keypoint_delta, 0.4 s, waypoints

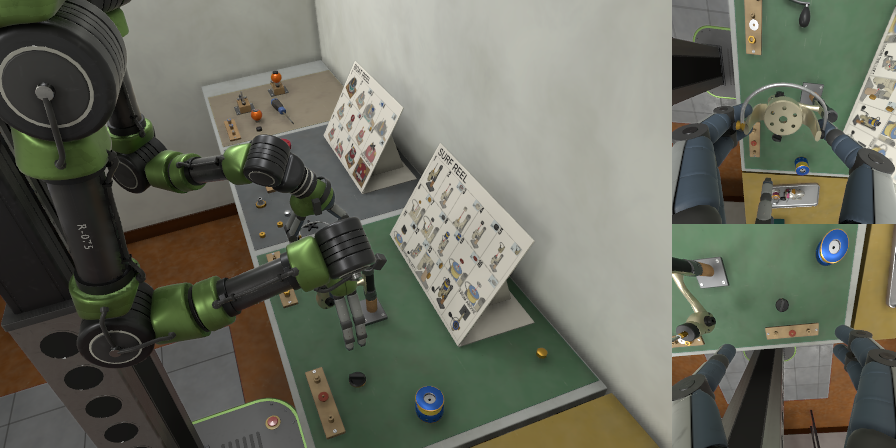R -60 722 632, 0 100 0, 31 0 -95, 110, tips 0 -64 146, 12 63 147, -12 63 147. L -108 704 826, 1 100 1, 95 -1 32, 69, tips 0 44 145, 12 -42 147, -12 -42 147. Base. Camera 1725, -6 62 78, 99 10 0

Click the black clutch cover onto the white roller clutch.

R501499501499501495498501504t500499500i500499500 L497501470485500494513499503t500492499i500509499m500508499 B500499500
